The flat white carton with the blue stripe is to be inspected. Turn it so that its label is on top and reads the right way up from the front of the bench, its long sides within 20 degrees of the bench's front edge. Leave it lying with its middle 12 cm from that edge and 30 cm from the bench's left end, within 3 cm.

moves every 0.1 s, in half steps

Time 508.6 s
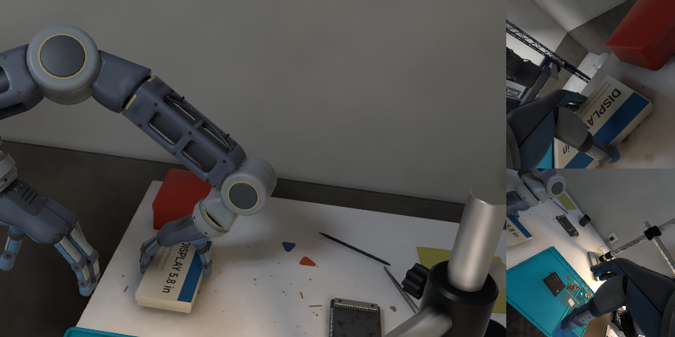C530 R450621395500600500599500488080t513490603i518589604m503590605r489590602e360529373 L480675465498600500599502485081t513509602i516409603m503410604r489411602e436592473

L498506499
hold
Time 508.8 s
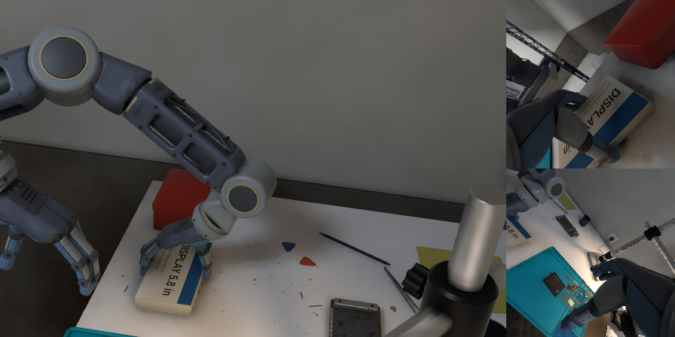C530 R450621395500600500599500488080t513490603i518589604m503590605r489590602e360529373 L480675465498600500599502485081t513509602i516409603m503410604r489411602e436592473

hold
Lt500491502i500508502
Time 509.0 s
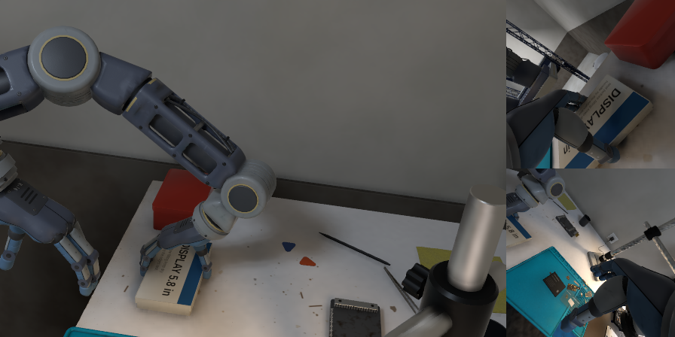C530 R450621395500600500599500488080t513490603i518589604m503590605r489590602e360529373 L480676465498600500599502485081t513509602i516409603m503410604r489411602e436592473

L498496499t500497501i500503501m500501500r500501500
L498494499t500501499i500499499m500499499r500499499
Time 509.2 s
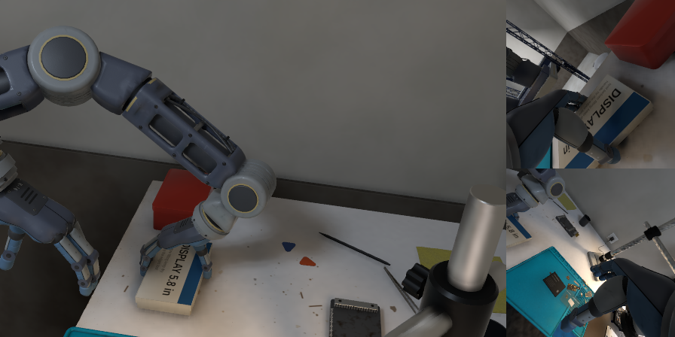C530 R450621395500600500599500488080t513490603i518589604m503590605r489590602e360529373 L480675465498600500599502485081t513511602i517410603m503410604r489411602e436592473

L498490499t500503499i500496498m500496498r500496498
L496474499500498494500t500504498i500494497m500494497r500494497
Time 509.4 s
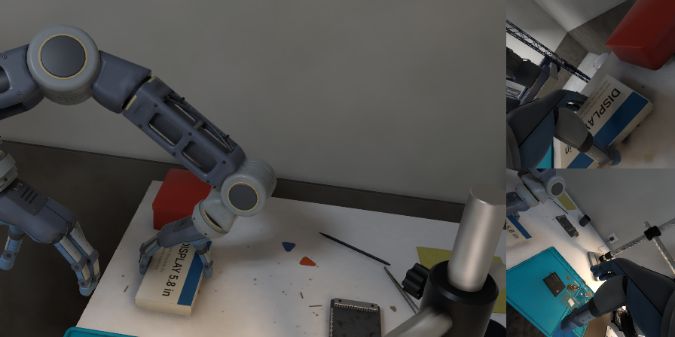C530 R450621395500600500599500488080t513490603i518589604m503590605r489590602e360529373 L480674465498600500599502485081t513512601i517407602m503408603r489409601e436592473

L492454500499498489500t501513493i500488492m500488493r500487492
L481428503498494485500t501512494i501490493m500489494r500488492
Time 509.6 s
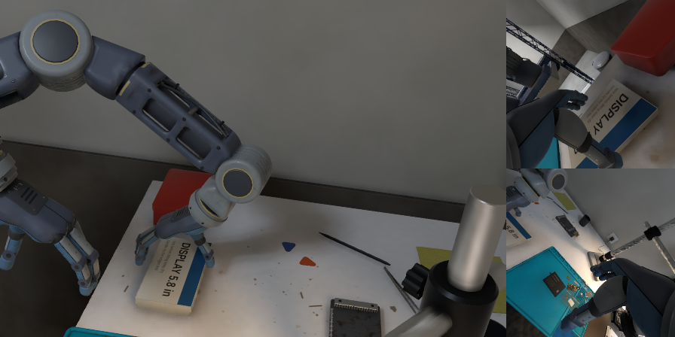C530 R450621395500600500599500488080t513490603i518589604m503590605r489590602e360529373 L479670465502600500599498486081t513516600i517403600m503404601r489405599e433587475

L467410506497488481500t499509495i501493495
L448408507498480477500
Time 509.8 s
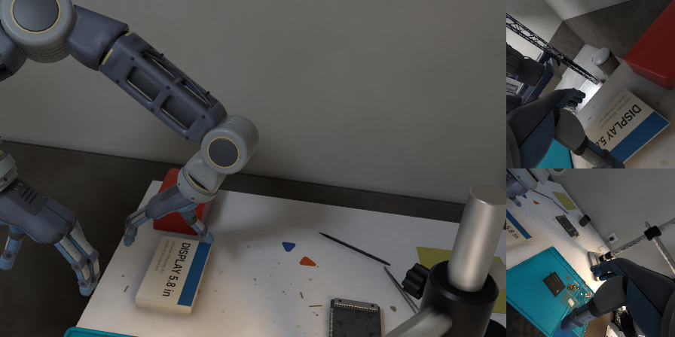C530 R450621395500600500599500488080t513490603i518589604m503590605r489590602e360529373 L475659466511599499599489492081t513524596i517397595m503397597r489396593e427577477

L436420507498476479500
L443444505498480483500t500501499
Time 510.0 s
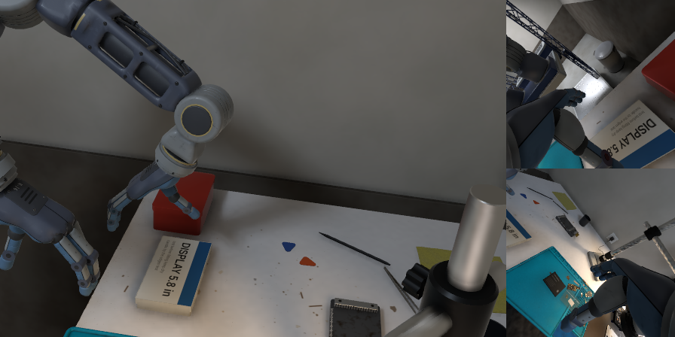C530 R450621395500600500599500488080t513490603i518589604m503590605r489590602e360529373 L469651467519598500598481500081t512525595i517396595m503396596r489396593e417566480

L458466503501484490500
L475484501501490496500
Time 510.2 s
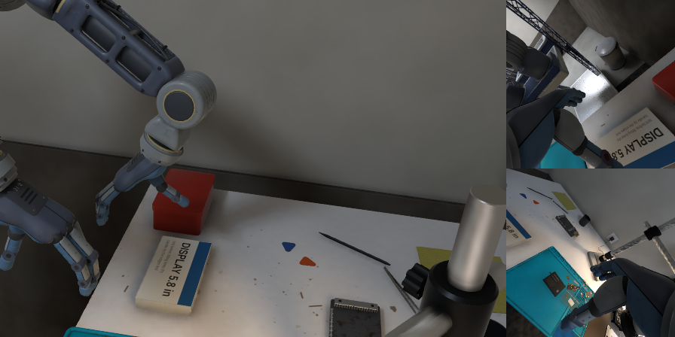C530 R450621395500600500599500488080t513490603i518589604m503590605r489590602e360529373 L465648467522597502597478505081t513525595i517396595m503396596r489396593e411560480

L489492501
hold
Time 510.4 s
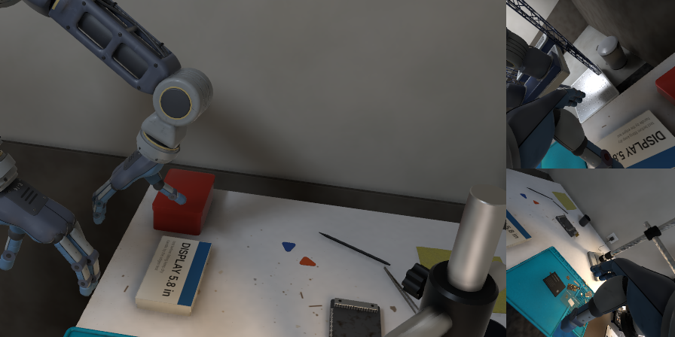C530 R450621395500600500599500488080t513490603i518589604m503590605r489590602e360529373 L465648467522597502597478506081t513525594i517396595m503396596r489396593e410559480

hold
hold
